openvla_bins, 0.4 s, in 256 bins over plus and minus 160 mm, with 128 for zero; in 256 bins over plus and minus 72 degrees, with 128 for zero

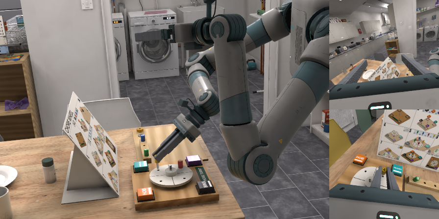R -25 162 1457, -71 71 1, -28 -30 91, 16. L -19 -212 1196, -66 -7 75, 75 -16 64, 128. Base. Camera 738, -6 -94 -33

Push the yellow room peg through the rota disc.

129 134 132 127 128 127 0 128 128 128 128 128 128 255 128 128 128
